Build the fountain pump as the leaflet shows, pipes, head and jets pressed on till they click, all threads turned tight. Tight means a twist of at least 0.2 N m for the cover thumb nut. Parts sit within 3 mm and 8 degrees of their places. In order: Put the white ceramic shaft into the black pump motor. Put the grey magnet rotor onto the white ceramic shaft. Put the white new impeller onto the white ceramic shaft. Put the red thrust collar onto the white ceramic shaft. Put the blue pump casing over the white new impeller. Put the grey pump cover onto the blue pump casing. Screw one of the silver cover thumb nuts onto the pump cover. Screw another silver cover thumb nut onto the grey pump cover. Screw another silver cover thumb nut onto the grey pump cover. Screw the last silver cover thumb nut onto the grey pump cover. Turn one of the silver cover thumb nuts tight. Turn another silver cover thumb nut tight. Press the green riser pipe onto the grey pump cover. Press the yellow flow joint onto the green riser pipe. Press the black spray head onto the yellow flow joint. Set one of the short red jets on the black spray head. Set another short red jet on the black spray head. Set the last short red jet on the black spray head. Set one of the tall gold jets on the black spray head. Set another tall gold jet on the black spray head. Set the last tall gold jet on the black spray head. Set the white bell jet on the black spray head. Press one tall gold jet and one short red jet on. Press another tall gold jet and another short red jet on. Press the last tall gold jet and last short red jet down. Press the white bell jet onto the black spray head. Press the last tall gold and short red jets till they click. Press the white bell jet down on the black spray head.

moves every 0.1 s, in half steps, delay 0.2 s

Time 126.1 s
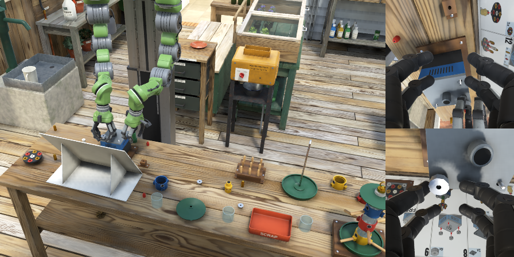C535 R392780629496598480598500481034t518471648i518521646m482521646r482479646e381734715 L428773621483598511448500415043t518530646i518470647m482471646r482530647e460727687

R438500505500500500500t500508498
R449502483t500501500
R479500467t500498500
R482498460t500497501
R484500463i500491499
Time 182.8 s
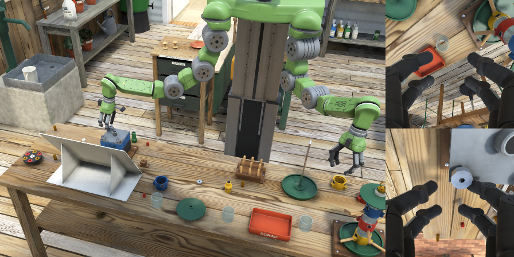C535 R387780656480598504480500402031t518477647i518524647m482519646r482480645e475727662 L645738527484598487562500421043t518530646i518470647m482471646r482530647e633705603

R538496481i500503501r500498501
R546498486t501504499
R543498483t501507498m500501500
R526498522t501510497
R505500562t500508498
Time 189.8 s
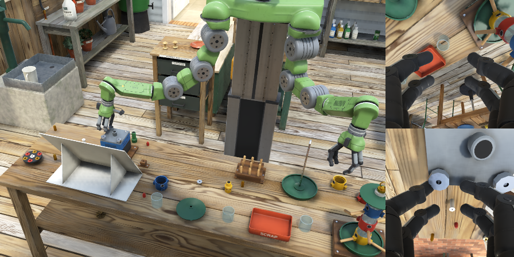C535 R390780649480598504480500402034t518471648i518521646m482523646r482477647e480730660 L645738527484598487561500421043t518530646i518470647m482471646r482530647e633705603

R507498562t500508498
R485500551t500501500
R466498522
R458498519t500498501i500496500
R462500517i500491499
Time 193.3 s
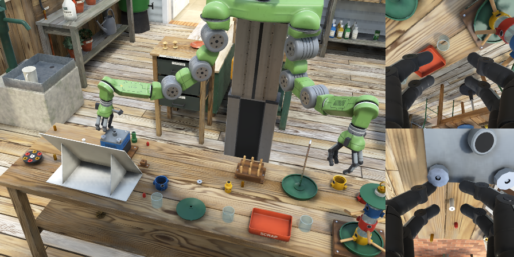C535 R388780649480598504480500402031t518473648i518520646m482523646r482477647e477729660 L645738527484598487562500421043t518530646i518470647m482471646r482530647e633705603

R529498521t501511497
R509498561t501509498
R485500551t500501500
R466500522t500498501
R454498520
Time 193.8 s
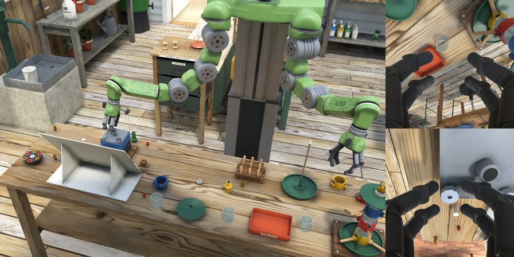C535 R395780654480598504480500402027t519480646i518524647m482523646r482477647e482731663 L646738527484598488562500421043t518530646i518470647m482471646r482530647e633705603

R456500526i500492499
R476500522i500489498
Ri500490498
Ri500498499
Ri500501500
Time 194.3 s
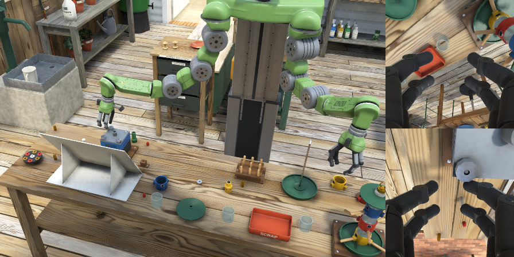C535 R386781659481598504480500402028t519478647i518522647m482523646r482477647e475728664 L644738527484598487562500421043t518530646i518470647m482471646r482530647e633705603

hold
hold
R500500500
R500500500i500501500
hold
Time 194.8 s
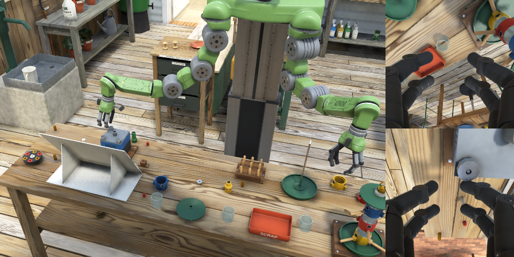C535 R387780658480598504480500402027t519478647i518521646m482523646r482477647e475728664 L645738527484598487562500421043t518530646i518470647m482471646r482530647e633705603

hold
hold
R502498461
R503498426
R520498445
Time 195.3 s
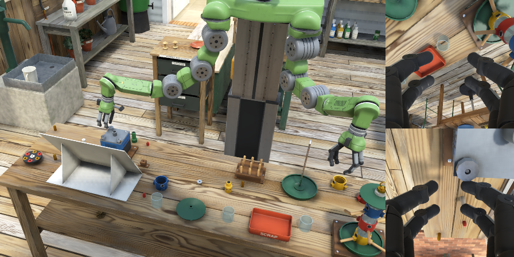C535 R386780655480598504480500402028t519478647i518522646m482523646r482477647e475727662 L645738527484598487562500421043t518530646i518470647m482471646r482530647e633705603

R536498482
R546502486
R552502484t502508498
R536496520t502512497
R511496560t501511497
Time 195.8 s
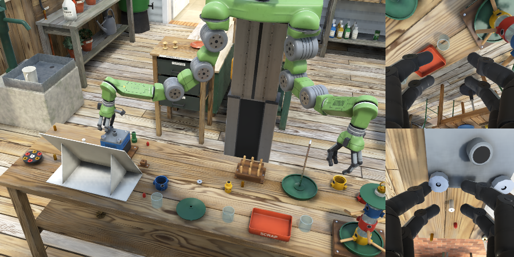C535 R392781648480598504481500402038t518468648i518522646m482523646r482477647e481731660 L644737528484598487561500421043t518530646i518470647m482471646r482530647e633705603

R485502551t500502499
R464502523t500498501
R458500519i500499500
R459498520t500498501i500494500
R478500481i500491499
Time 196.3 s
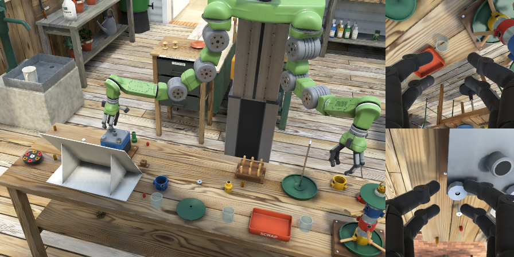C535 R391780654480598503481500402033t519479646i518529647m482523646r482477647e478729663 L646738527484598487562500421043t518530646i518470647m482471646r482530647e633705603

R496496439i500493499
R521494449i500498499
R540496480i500501500
R548500486
R549502483t502508498
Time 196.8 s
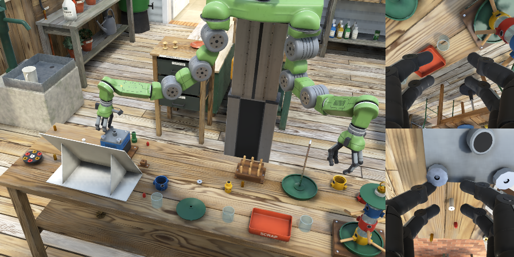C535 R388780649479598505480500402032t517472648i518521646m482523646r482477647e477729660 L644738527484598487562500421043t518530646i518470647m482471646r482530647e633705603

R529496519t501511497
R507498562t500509497
R486502553t500501500
R466500522t500498501
R458498519
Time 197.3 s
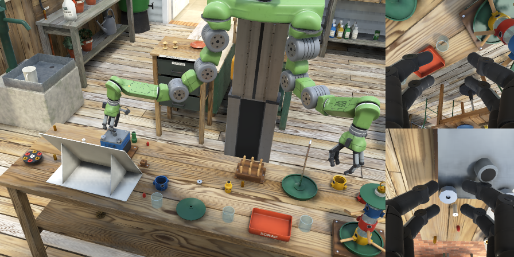C535 R395780654480598504480500402027t519480645i518523647m482523646r482477647e481731663 L646738527484598488562500421043t518530646i518470647m482471646r482530647e633705603

R461496526i500494499
R478500521i500490498
Ri500491498
Ri500497499
Ri500501500
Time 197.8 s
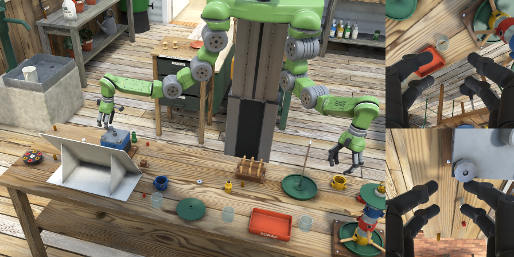C535 R386781658481598504480500402027t519478646i518521646m482523646r482477647e475728664 L645738527484598487562500421043t518530646i518470647m482471646r482530647e633705603

hold
hold
hold
R496498480t500498500i500502500m500501500r500499500
R494494464t500493500i500508500m500507500r500493500
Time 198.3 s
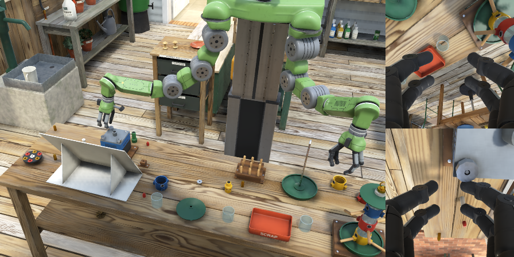C535 R387780658480598504480500402027t519478646i518522646m482523646r482477647e475728663 L645738527484598487562500421043t518530646i518470647m482471646r482530647e633705603

R499476470500498500500t500488500i500513500m500512500r500488500
R511456485500496500500t500490500
R537442479500490500500
R566444466500482500500
R590466450500474500500
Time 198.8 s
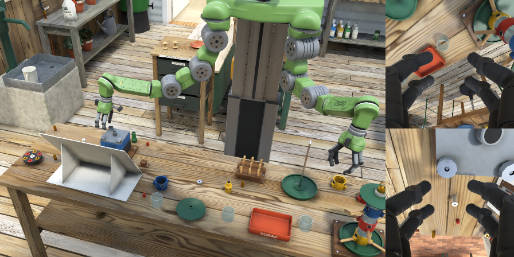C535 R389773650480598503484500401052t519466647i518534646m482534646r482466647e476727661 L645738527484598487562500421043t518530646i518470647m482471646r482530647e633705603

R603492441499470498500
R609512438499468498500
R609524438499468498500
R608532436499468498500
R608536436499468498500
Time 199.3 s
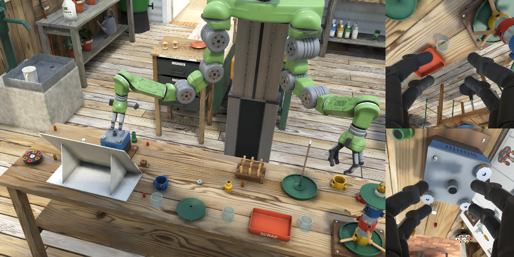C535 R416771634479598498511500401053t519465647i518535646m482534646r482465647e497735659 L645738527484598487562500421043t518530646i518470647m482471646r482530647e633705603

R609538438499466498500
R607536439499466498500
R607536439499468498500
R607536439499468498500
R605534440499468498500
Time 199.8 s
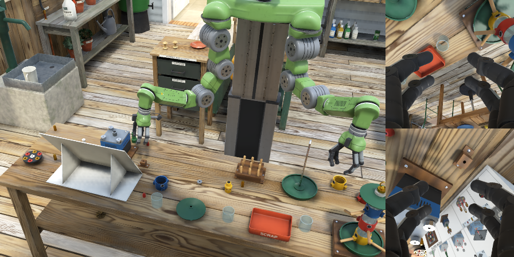C535 R442779618481598492538500407053t519465647i518535646m482535646r482465647e518741663 L645738527484598487562500421043t518530646i518470647m482471646r482530647e633705603

R605534440499468498500e536498527 Le499502498
R605536440499468498500
R605536438497468499500
R605536438497468499500
R605534438497468499500
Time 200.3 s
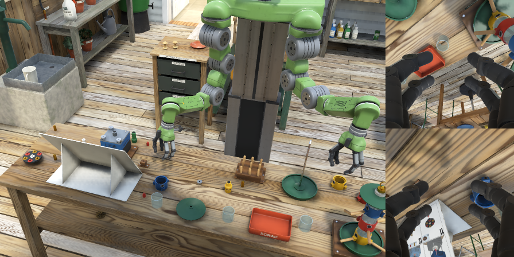C535 R471789601484598488563501423053t519465647i518535646m482535646r482465647e526742670 L645738527484598487562500421043t518530646i518470647m482471646r482530647e633705603

R605534438499468498500
R602536441499470496500
R589542448499474496500
R571546457497478499500
R547540473497484499500
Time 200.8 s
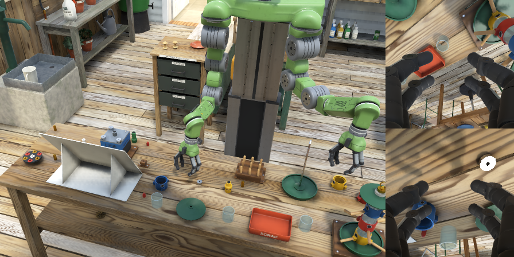C535 R499799584488598484583501444053t519465647i518535646m482535646r482465647e525743668 L645738527484598487562500421043t518530646i518470647m482471646r482530647e633705603

R527530485
R510516494499496498500
R502506499499498498500
hold
hold
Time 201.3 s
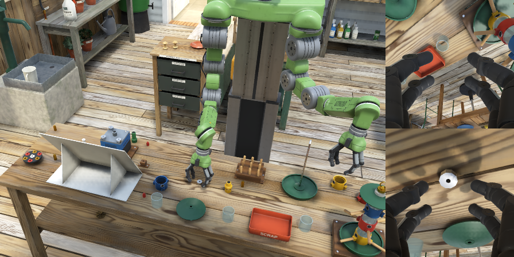C535 R508807578490598483588500453053t519465647i518535646m482535646r482465647e525744666 L645738527484598487562500421043t518530646i518470647m482471646r482530647e633705603

hold
hold
R497498503
hold
hold
R499500503
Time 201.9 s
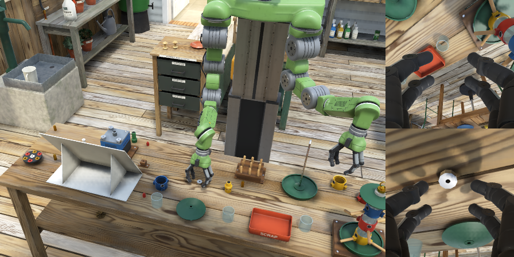C535 R508807578491598482588500452053t519465647i518535646m482535646r482465647e525744666 L645738527484598487562500421043t518530646i518470647m482471646r482530647e633705603

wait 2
R503510503500474500500t500506500i500495500m500495500r500506500
R505520502500452500500t500511500i500489500m500489500r500511500
R503518503500464500500t500512500i500488500m500488500r500512500
R501510502t500512500i500489500m500488500r500512500
R499504503t500505500i500490500m500490500r500505500
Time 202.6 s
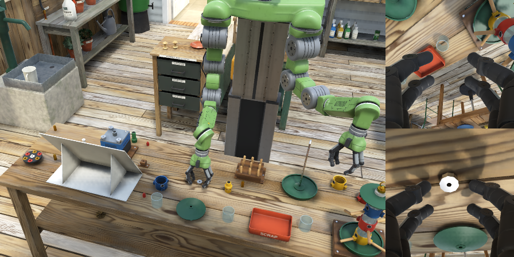C535 R509810579494598481596500472039t519473647i518528646m482528646r482473647e525744666 L645738527484598487562500421043t518530646i518470647m482471646r482530647e633705603

Rt500505500i500496500m500495500r500505500
Rt500501500i500499500m500499500r500502500
Rt500505498i500495498m500496498r500506498
Rt500508497i500489496m500491496r500510496
R499496503t500509496i500487495m500489495r500512495
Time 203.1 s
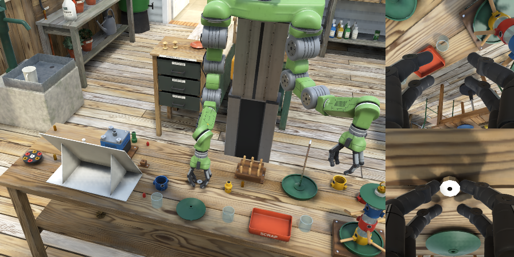C535 R509811579495598481597500474023t519481647i518521647m482518646r482482647e525744666 L645738527484598487562500421043t518530646i518470647m482471646r482530647e633705603

R499478503500496500500m500493497r500508497
R498454501500492500500t500509497i500487496m500496499r500505499
R494426502500482500500t500508498i500489497m500500501r500500501
R493402503500472500500t500507498i500490497m500501501r500498501
R491388504500464500500i500489496m500500501r500499500
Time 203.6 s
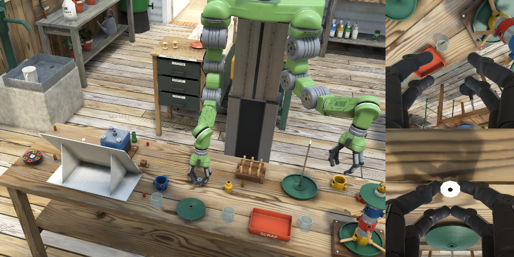C535 R509804579496598481598500479020t519483646i518519646m482508642r482493642e525743667 L645738527484598487562500421043t518530646i518470647m482471646r482530647e633705603

R489378504500456500500t500509497i500487496m500498499r500501499
R481378505500452500500r500503499
R466388511502450499500m500498499
R431428522502452499500
R398468535502452499500
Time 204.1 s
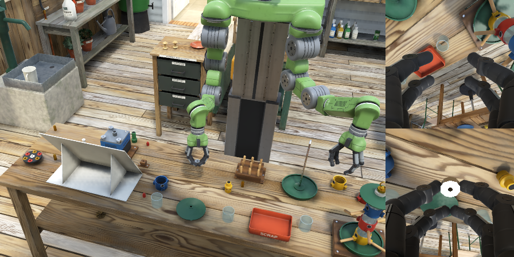C535 R505773580503598480599500517020t519483646i518519646m482507642r482493642e523737661 L645738527484598487562500421043t518530646i518470647m482471646r482530647e633705603

R383492546502452499500
R381498553500454500500
R385500557501456502500
R389500562501456502500
R393498567501454502500
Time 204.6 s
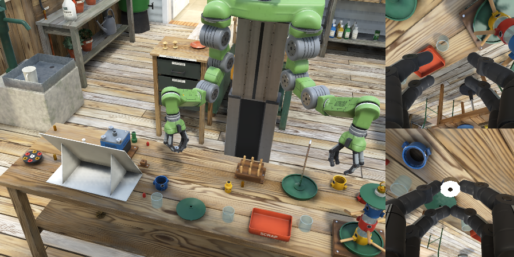C535 R474766592513598484579499561020t519483646i518519646m482507643r482493643e515729657 L645738527484598487562500421043t518530646i518470647m482471646r482530647e633705603

R395498573501454502500
R400500580501456502500
R401500583501456502500
R407498587501456502500
R411498592501454502500
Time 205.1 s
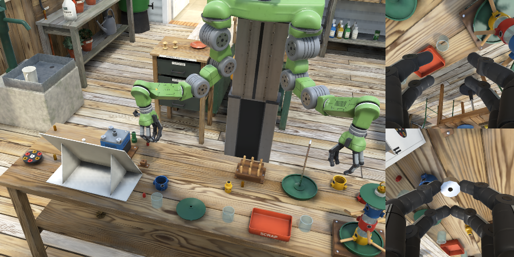C535 R449766610518598490551500586020t519483646i518519646m482507643r482493643e501719655 L645738527484598487562500421043t518530646i518470647m482471646r482530647e633705603

R417500596501454504500
R424502596501456504500
R436512589501458502500
R450524575501464502500
R466526552501474502500
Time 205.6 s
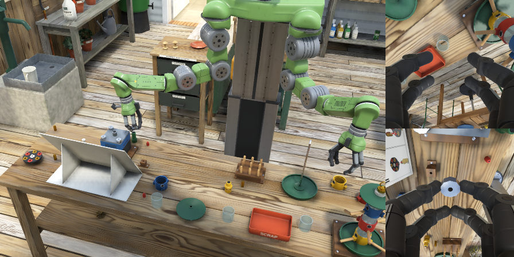C535 R427767635521598498511500599020t519483646i518519646m482507643r482493643e487710658 L645738527484598487562500421043t518530646i518470647m482471646r482530647e633705603

R482522531501484502500
R492512514501492502500
Rt500507497i500489496m500500501r500499500
Rt500504499i500493498m500504502r500495502
R503498501501500502500i500494498m500505502r500494502
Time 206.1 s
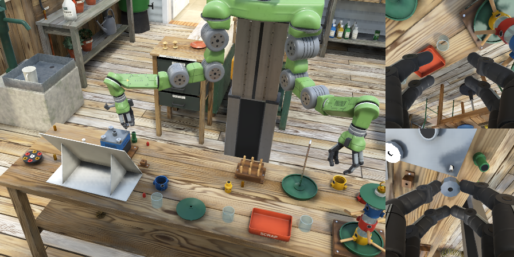C535 R420773645521598501493500600020t519483646i518519646m482508643r482493643e483710660 L645738527484598487562500421043t518530646i518470647m482471646r482530647e633705603

hold
R501500502i500495499
R497508503
R494514502499500503500
R494516502
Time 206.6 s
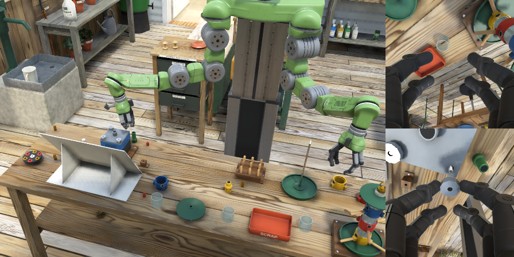C535 R420773645520598502493500600021t519482647i518520646m482512645r482488644e483711660 L645738527484598487562500421043t518530646i518470647m482471646r482530647e633705603

R495514504
R497512503
R501508502
R503508501
R501510502
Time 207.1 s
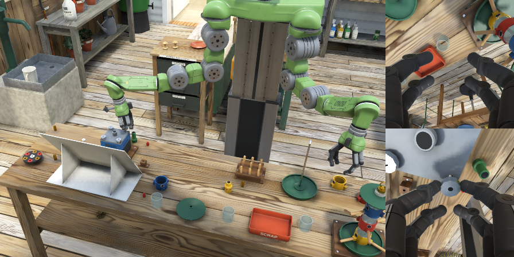C535 R419777645519598501493500600021t519483647i518520647m482512645r482488644e482713660 L645738527484598487562500421043t518530646i518470647m482471646r482530647e633705603

R501508502
R501506502
R503506501
hold
R503502503i500494498
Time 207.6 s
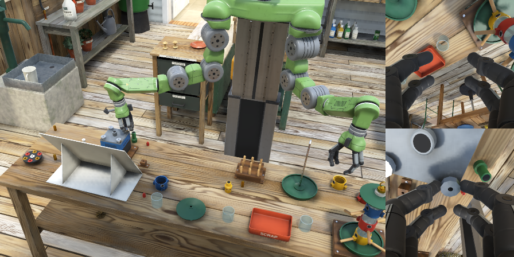C535 R419780645519598501493500600021t519483647i518520647m482512645r482488644e482714660 L645738527484598487562500421043t518530646i518470647m482471646r482530647e633705603

Ri500492498m500499500r500501500
Rt499506498i500491497m500498499r500503499
Rt499507497i500490497m500496498r500504499
Rt500506498i500492498m500497499r500503499
Rt500502499i500498499m500501500r500499500
R506502504t500499500i500501500m500503501r500497501
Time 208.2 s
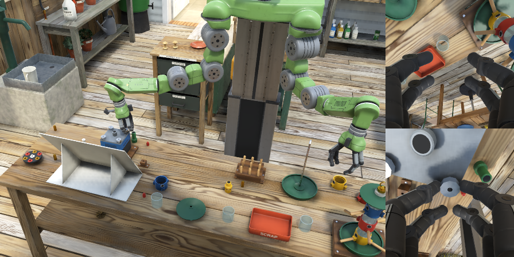C535 R419780645519598501493500600020t518483647i518519646m482510644r482490644e482714660 L645738527484598487562500421043t518530646i518470647m482471646r482530647e633705603

Rt500498500i500502500m500504501r500496501
R501502504501500497500t500498500i500502500m500504501r500496501
R488498502t500498500i500503500m500504501r500496500
R477498496500500500500t500497500i500503500m500504501r500496500
R484498481i500501500m500505500r500495500
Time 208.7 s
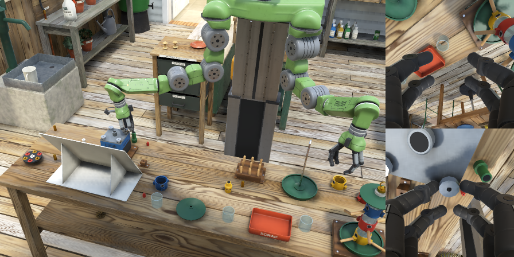C535 R419781646520598502493500600026t519479647i518521646m482513645r482487645e481714660 L645738527484598487562500421043t518530646i518470647m482471646r482530647e633705603

R501498470t500499500m500506501r500495501
R519498484m500505501r500495502
R537498501i500497500
R549500500i500493500
R546498497i500490499
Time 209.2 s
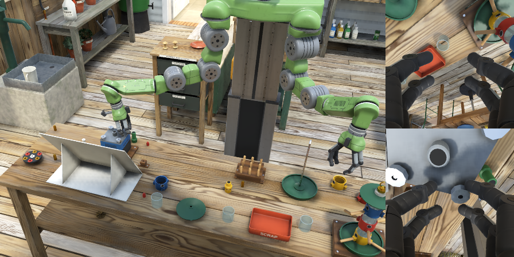C535 R417780642519598502493499600036t519477647i518529647m482521646r482480646e482714658 L645738527484598487562500421043t518530646i518470647m482471646r482530647e633705603

R522498528i500488498
R492500561
R471500546i500499500r500499500
R460500513i500502500m500501500
R455498507t501504499i500503500
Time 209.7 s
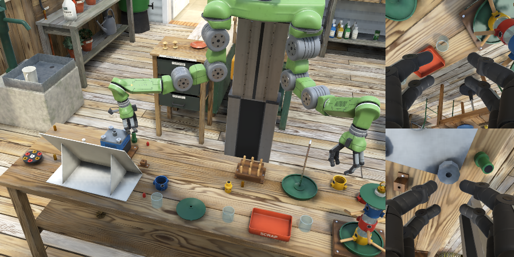C535 R423780649520598501494500600027t518476647i518519646m482521646r482479646e485715661 L646738527484598488562500421043t518530646i518470647m482471646r482530647e633705603

R458500508t501508498
R484500476t501510497
R512498442t500509498
R533498457t500501500
R541496490t500498501
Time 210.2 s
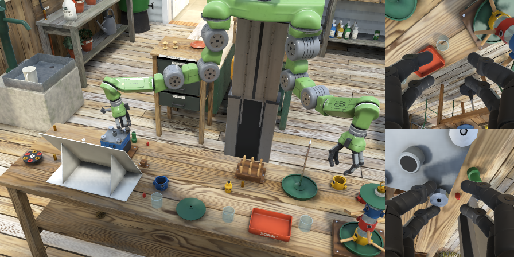C535 R415781645520598502493500600028t519479646i518522646m482522646r482478647e478713658 L645738527484598487562500421043t518530646i518470647m482471646r482530647e633705603

R548500496
R543500496i500492499
R520498529i500490498
R490498562
R471500546i500499500
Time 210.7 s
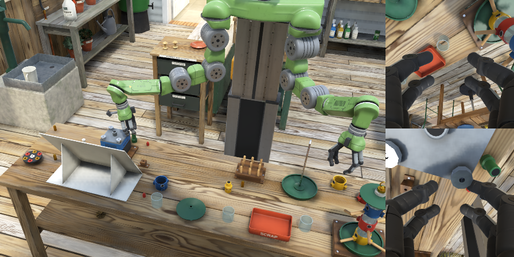C535 R424780642519598502493500600031t519478647i518525647m482522646r482478647e487716660 L645738527484598487562500421043t518530646i518470647m482471646r482530647e633705603

R462500513
R455500507t500504499
R459500510t500508498
R482500477t500510498i500501500
R512500442t500509498
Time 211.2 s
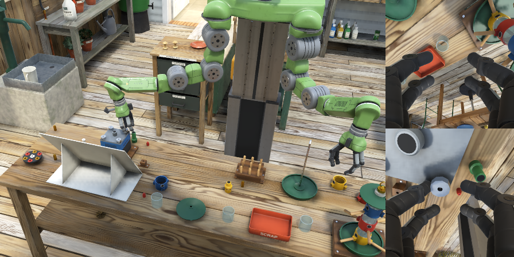C535 R416780649520598501493500600035t518471648i518522646m482522646r482478646e478713661 L646738527484598488562500421043t518530646i518470647m482471646r482530647e633705603

R533498457t500501500
R541496490
R548498496t500498500
R543498496t500498500i500492498
R518498530i500490498
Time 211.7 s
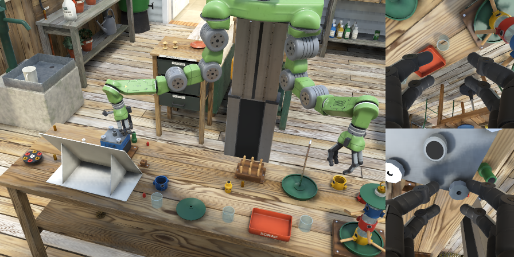C535 R420780642519598502493499600035t518479646i518530648m482522646r482478646e484715659 L645738527484598487562500421043t518530646i518470647m482471646r482530647e633705603

R490500564
R471500546i500499500
R461500511
R455498507t501504500
R458500508t501508499
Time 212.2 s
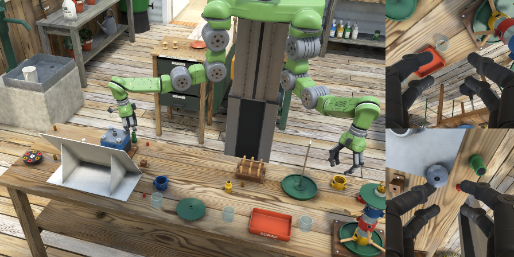C535 R421780649520598501493500600033t517472647i518521646m482522646r482478646e483714661 L646738527484598487562500421043t518530646i518470647m482471646r482530647e633705603

R482500477t501511498
R512500442t501509498
R533498457t500501499
R541496490t500498500
R549498498i500497500m500500501
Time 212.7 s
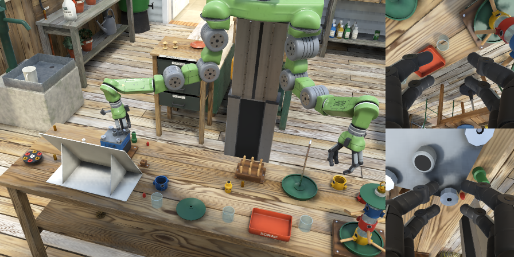C535 R416780642519598502493499600029t519480646i518526647m482522646r482478646e480714658 L645738527484598487562500421043t518530646i518470647m482471646r482530647e633705603

R543498496i500492499
R520498529i500490498
R490500562
R471500546i500499500
R462500513
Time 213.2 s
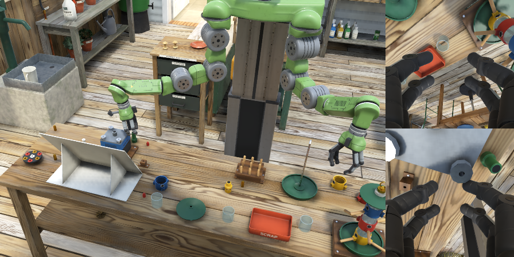C535 R423780648519598502493500600027t519478646i518521646m482522647r482478646e486716661 L646738527484598488562500421043t518530646i518470647m482471646r482530647e633705603

R455500507
R459500510t501508499i500501500
R482500477t500510498
R512500442t500509498
R530498456t500502500
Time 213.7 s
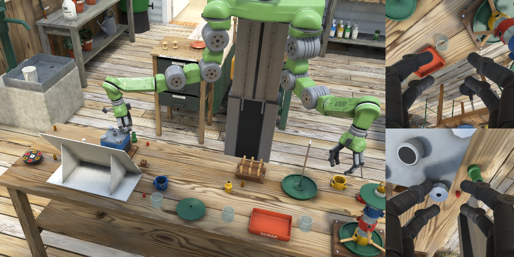C535 R414780649520598502493500600030t519475647i518522646m482522647r482478646e478713660 L645738527484598488562500421043t518530646i518470647m482471646r482530647e633705603

R541496490t500498500
R549498498
R546498491t500498500i500492498
R528498489i500490498
Ri500492498
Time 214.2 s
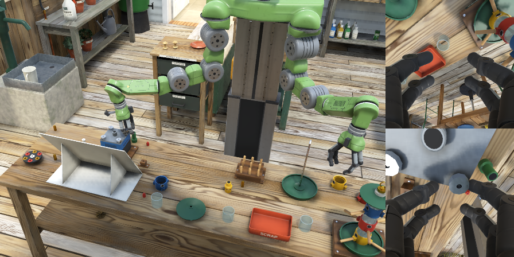C535 R424780641519598502494500600033t519478646i518527647m482522647r482478646e486716659 L645738527484598487562500421043t518530646i518470647m482471646r482530647e633705603

Ri500498500
Ri500501501
R501500504i500502501
hold
R496498523
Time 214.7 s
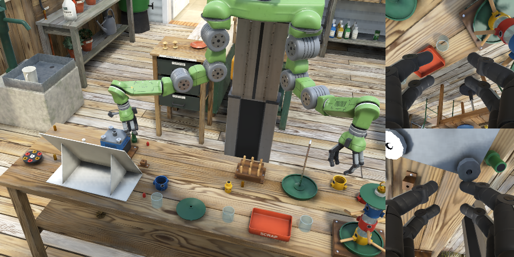C535 R425780640520598502493500600028t519478646i518521646m482522647r482478646e487716659 L645738527484598487562500421043t518530646i518470647m482471646r482530647e633705603

R486498559
R476498561
R468498528
R460500507
R454500509t501507499
